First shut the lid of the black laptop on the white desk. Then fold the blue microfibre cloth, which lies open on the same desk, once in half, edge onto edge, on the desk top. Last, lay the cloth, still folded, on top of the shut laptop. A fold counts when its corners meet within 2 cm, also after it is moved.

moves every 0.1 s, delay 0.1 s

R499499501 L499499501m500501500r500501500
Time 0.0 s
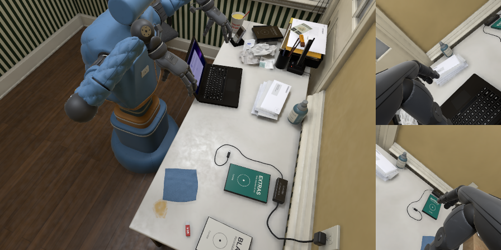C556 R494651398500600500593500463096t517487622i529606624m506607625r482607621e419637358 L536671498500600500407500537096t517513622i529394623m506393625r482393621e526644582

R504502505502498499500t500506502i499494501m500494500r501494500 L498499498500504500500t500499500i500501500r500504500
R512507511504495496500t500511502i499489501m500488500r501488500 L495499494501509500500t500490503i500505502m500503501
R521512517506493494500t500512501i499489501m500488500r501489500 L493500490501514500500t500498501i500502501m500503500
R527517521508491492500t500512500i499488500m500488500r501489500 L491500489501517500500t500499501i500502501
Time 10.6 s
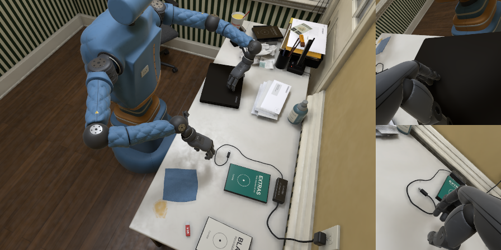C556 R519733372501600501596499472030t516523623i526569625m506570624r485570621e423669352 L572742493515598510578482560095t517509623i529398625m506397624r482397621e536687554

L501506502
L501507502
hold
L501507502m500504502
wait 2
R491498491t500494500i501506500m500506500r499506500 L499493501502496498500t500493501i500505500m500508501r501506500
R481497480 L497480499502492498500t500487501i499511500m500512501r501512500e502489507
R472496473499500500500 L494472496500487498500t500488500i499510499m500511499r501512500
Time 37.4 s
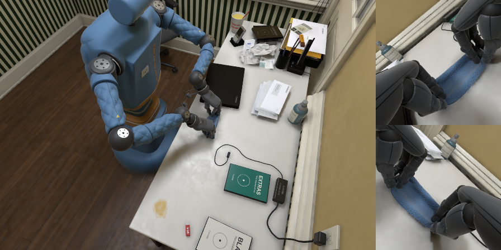C556 R526750409510599506600490499000t517539625i524555626m506556625r487549621e439682357 L534750438504599491412508547000t517463625i524450625m506447624r487449621e528705532

Rt501510497i499493498m500497499 Lt500496499i500503499m500500501
Rt501516494i499489496m500494499 Lt501489497i500505499m500501500
Rt502522492i499487495m500492498 Lt502482494i499507497m500503498
Lt503478492i499510496m500505498
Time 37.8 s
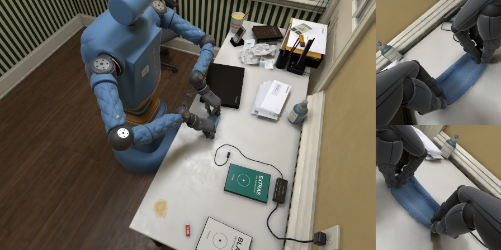C556 R526750409510599506600490499000t516539625i524552625m506555625r487548621e439682357 L534750438504599491412508547000t516461625i524452624m506447624r487453621e528705532

Rt503523491i499489495m500493497
hold
Rt503523492
R498503500t503519493i500496498m500495498r500502500 L499502502t503483493i499507497m500503498r500497500
R498501500t502504497i501507501m500503499r499511501 L499500502t502497497i501494501m500495500r499493500
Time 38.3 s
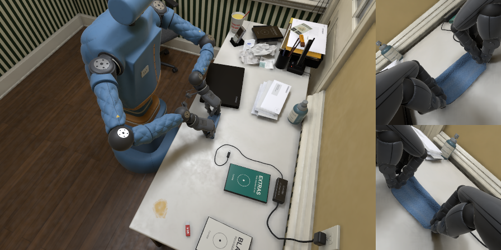C556 R526750409510599506600490499000t515540625i524547624m506555625r487548621e439682357 L534750438504600491412508547000t516460624i524452624m506446624r487452621e528705532

R498499500t501486500i502518502m500512500r498523502 L500498502500500500500t501513500i502483502m500488501r499483501
R499497501t502484500i502523501m500515500r499517500 L500496501500500499500t501519500i502478501m500487500r498482500
R499492501t501482500i502522498m500515500r499508499 L500492501t500517500i502481500m500484500
R499486502500499499500t500491499i501512498r499506498 L499488501t500508500i501489499r499491499e503492499
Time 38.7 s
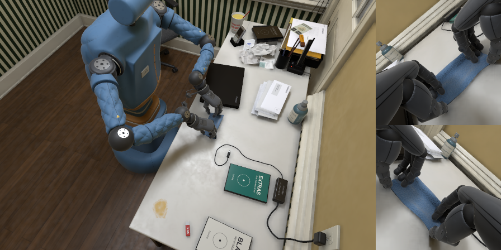C556 R526749409509599506600491499027t517526624i525569625m506570625r486567622e439681357 L534749438505600491412508547027t517476624i525432625m506432624r486434621e528704532

R503483500500500500500i500504500m500502500 L501485501i500496500m500496501r499494500
R510483498500500502500t500499500i500499501 L504484500
R517487496500500505500r500501500 L510487498501500502500i500501500
R520493495500500506500i500499500m500499500 L517491495501500503500
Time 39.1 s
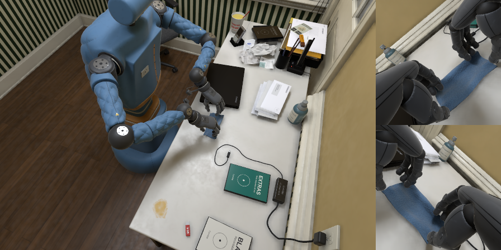C556 R530743408506600506600494499033t517522624i526572625m506572625r485572621e442677358 L536743438504600492412507547034t517478624i526428625m506428625r485428621e530700531

R516496496500500504500 L520494493501500503500
R508498499 L519496494501500503500
L513497496501501502500
hold
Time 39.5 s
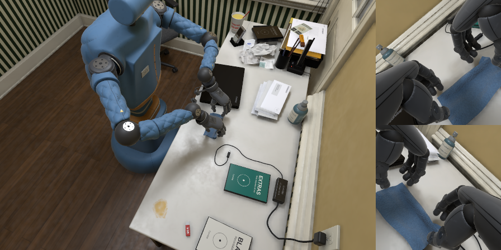C556 R534742406502600506600498499033t517522624i526572625m506572625r485572621e446675359 L544742435499600494412502548033t517478624i526428625m506428625r485428621e530698529

L500499501500500500500
hold
hold
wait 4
L503494514496502502500
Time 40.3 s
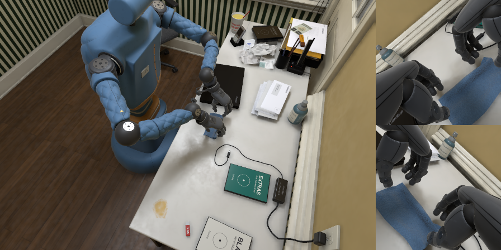C556 R534742406502600506600498499033t517522624i526572625m506572625r485572621e446675359 L544742435499600494412502548033t517478624i526428625m506428625r485428621e530698529

L507489527491505503500e508499542
L510489536488507504500
L509493537487508505500
L509496536487508506500
